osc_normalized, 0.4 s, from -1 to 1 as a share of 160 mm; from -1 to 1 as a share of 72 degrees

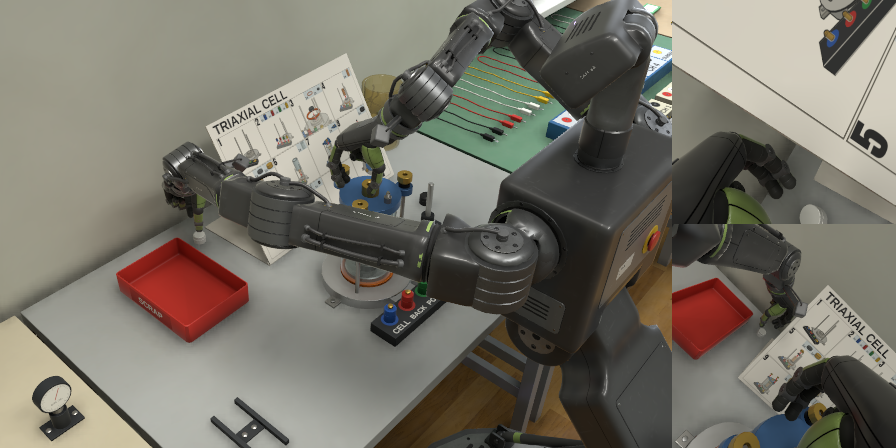R 367 129 257, 1 -2 -100, 98 18 1, 39, tips 14 20 124, 24 74 125, 7 74 125, -10 40 62, -22 39 58. L 706 227 61, -1 1 -100, -87 50 1, 35, tips 15 -22 125, 24 -72 125, 6 -71 125, -10 -40 66, -22 -39 60. Base. Camera -288 909 965, 53 -59 -62, -74 -67 1

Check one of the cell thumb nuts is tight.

[0.292, -0.184, 0.084, -0.001, 0.020, 0.395, 0.21, 0.005, 0.007, 0.006, 0.000, 0.000, 0.000, 0.000, 0.000, 0.000, 0.000, 0.006, 0.006, 0.004, -0.002, 0.007, 0.003, -0.003, -0.001, 0.000, 0.000, 0.000, 0.28, 0.000, 0.000, 0.000, 0.000, 0.000, 0.000, 0.000, 0.000, 0.000, 0.000, 0.000, 0.000, 0.000, 0.000, 0.000, 0.000, 0.000, 0.000]
